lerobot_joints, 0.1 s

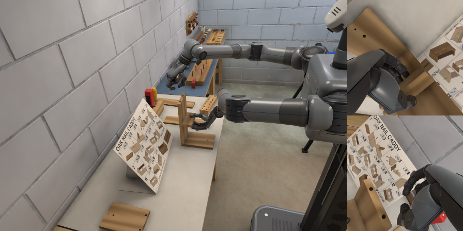R joints 72 49 -53 84 76 -66 12, 709 -112 324, 0 0 -100, 82 57 0, 6, tips 17 30 108, 25 62 109, 6 44 70, -13 41 63. L joints 85 13 -94 75 -148 73 99, 623 -81 149, 100 4 2, -2 -9 100, 36, tips 17 -20 123, 26 -74 124, 6 -71 124, -15 -69 121. Torso joints 758. Base. Camera 340 898 892, 30 -77 -57, -95 -31 -8
{"right_j1.pos": 71.9, "right_j2.pos": 49.3, "right_j3.pos": -53.3, "right_j4.pos": 83.8, "right_j5.pos": 75.7, "right_j6.pos": -65.6, "right_j7.pos": 12.4, "right_grip.pos": 6, "right_thumb_x.pos": 17.2, "right_thumb_y.pos": 30.5, "right_thumb_z.pos": 107.6, "right_index_x.pos": 25.4, "right_index_y.pos": 62.5, "right_index_z.pos": 108.6, "right_middle_x.pos": 5.6, "right_middle_y.pos": 43.8, "right_middle_z.pos": 70.1, "right_ring_x.pos": -13.3, "right_ring_y.pos": 41.1, "right_ring_z.pos": 62.7, "left_j1.pos": 84.5, "left_j2.pos": 12.7, "left_j3.pos": -94.4, "left_j4.pos": 74.5, "left_j5.pos": -148.5, "left_j6.pos": 73.2, "left_j7.pos": 98.9, "left_grip.pos": 38, "left_thumb_x.pos": 17.0, "left_thumb_y.pos": -19.8, "left_thumb_z.pos": 123.3, "left_index_x.pos": 26.0, "left_index_y.pos": -74.1, "left_index_z.pos": 124.5, "left_middle_x.pos": 5.6, "left_middle_y.pos": -71.4, "left_middle_z.pos": 124.4, "left_ring_x.pos": -14.5, "left_ring_y.pos": -68.5, "left_ring_z.pos": 120.8, "t1.pos": 758.1, "forward.pos": 0.0, "left.pos": 0.0, "turn_left.pos": 0.0}

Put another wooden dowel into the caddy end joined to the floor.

{"right_j1.pos": 74.4, "right_j2.pos": 49.3, "right_j3.pos": -54.1, "right_j4.pos": 77.2, "right_j5.pos": 74.5, "right_j6.pos": -66.1, "right_j7.pos": 14.9, "right_grip.pos": 7, "right_thumb_x.pos": 17.0, "right_thumb_y.pos": 30.1, "right_thumb_z.pos": 107.8, "right_index_x.pos": 25.1, "right_index_y.pos": 63.0, "right_index_z.pos": 108.8, "right_middle_x.pos": 5.6, "right_middle_y.pos": 43.7, "right_middle_z.pos": 74.7, "right_ring_x.pos": -13.3, "right_ring_y.pos": 40.2, "right_ring_z.pos": 66.4, "left_j1.pos": 87.6, "left_j2.pos": 12.7, "left_j3.pos": -97.3, "left_j4.pos": 78.5, "left_j5.pos": -146.0, "left_j6.pos": 75.0, "left_j7.pos": 103.0, "left_grip.pos": 45, "left_thumb_x.pos": 17.0, "left_thumb_y.pos": -16.2, "left_thumb_z.pos": 123.1, "left_index_x.pos": 26.5, "left_index_y.pos": -76.1, "left_index_z.pos": 124.2, "left_middle_x.pos": 5.6, "left_middle_y.pos": -75.8, "left_middle_z.pos": 123.8, "left_ring_x.pos": -15.2, "left_ring_y.pos": -76.2, "left_ring_z.pos": 121.0, "t1.pos": 753.3, "forward.pos": 0.0, "left.pos": 0.0, "turn_left.pos": 0.0}
